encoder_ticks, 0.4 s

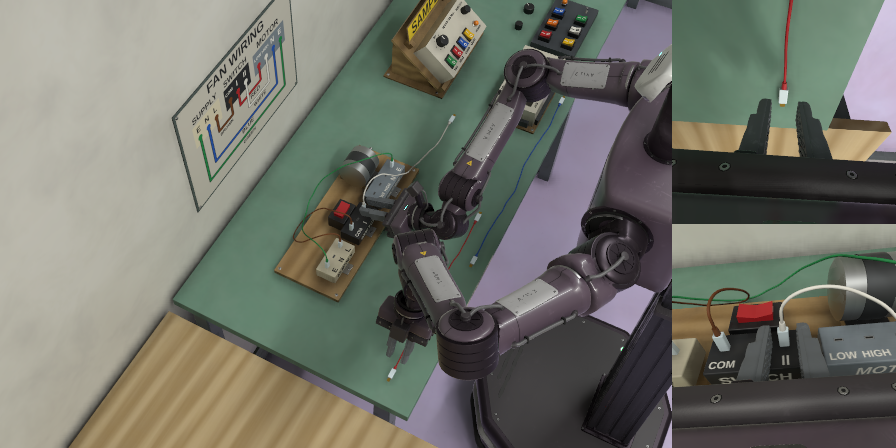R joints 76 2 -115 82 -21 -78 -44, 591 86 61, 94 -1 -34, -1 -100 0, 22. L joints 115 63 -136 120 -80 -14 -127, 371 382 56, 0 34 -94, -100 1 1, 22. Torso joints 701. Base. Camera 88 1097 1667, 28 -48 -83, -88 -48 -2
2910,2067,739,2983,1804,1158,1550,22,3356,2769,501,3413,1135,1890,605,22,701,0,0,2048

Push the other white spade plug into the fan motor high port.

2885,2179,866,3175,1711,1126,1495,22,3356,2768,502,3413,1135,1891,607,22,701,0,0,2048
